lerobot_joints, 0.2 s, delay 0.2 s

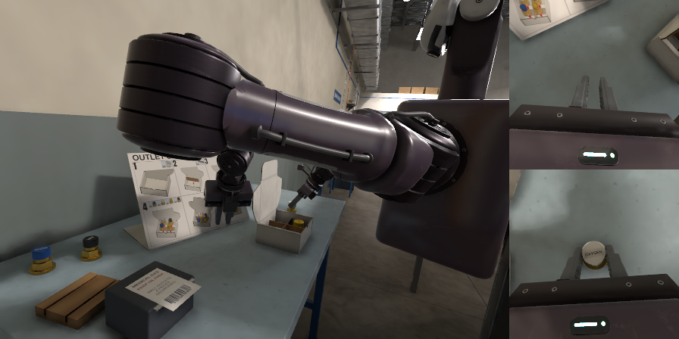R joints 105 62 -125 97 -32 -4 -77, 613 -298 48, 55 21 -81, 35 -94 0, 35. L joints 117 71 -115 128 -59 -7 -62, 474 209 133, 43 -23 -87, -48 -88 0, 16. Torso joints 738. Base. Camera -32 621 391, 69 -70 -18, -70 -71 8
{"right_j1.pos": 104.9, "right_j2.pos": 62.3, "right_j3.pos": -125.2, "right_j4.pos": 97.2, "right_j5.pos": -32.2, "right_j6.pos": -4.3, "right_j7.pos": -77.1, "right_grip.pos": 32, "left_j1.pos": 117.4, "left_j2.pos": 70.6, "left_j3.pos": -115.3, "left_j4.pos": 128.3, "left_j5.pos": -59.4, "left_j6.pos": -6.7, "left_j7.pos": -62.2, "left_grip.pos": 15, "t1.pos": 738.5, "forward.pos": 0.0, "left.pos": 0.0, "turn_left.pos": 0.0}

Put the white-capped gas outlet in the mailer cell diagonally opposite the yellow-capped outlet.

{"right_j1.pos": 108.0, "right_j2.pos": 63.9, "right_j3.pos": -123.8, "right_j4.pos": 99.1, "right_j5.pos": -36.2, "right_j6.pos": -3.6, "right_j7.pos": -76.6, "right_grip.pos": 0, "left_j1.pos": 117.5, "left_j2.pos": 70.7, "left_j3.pos": -115.3, "left_j4.pos": 128.5, "left_j5.pos": -59.4, "left_j6.pos": -6.7, "left_j7.pos": -62.2, "left_grip.pos": 15, "t1.pos": 738.5, "forward.pos": 0.0, "left.pos": 0.0, "turn_left.pos": 0.0}
